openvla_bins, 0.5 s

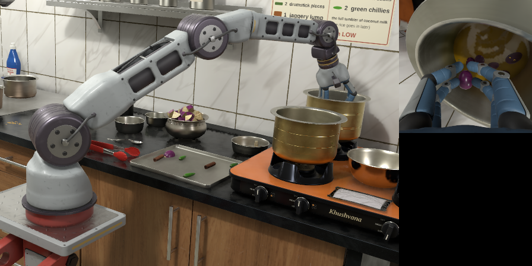R 436 -80 1523, 36 82 45, -93 32 18, 5, tips 18 -11 145, 18 11 144, -18 19 146, -18 -20 146. Camera 509, 6 -96 -27

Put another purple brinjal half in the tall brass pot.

128 130 128 128 128 128 11 128 128 128 128 128 128 128 128 128 128 128 128
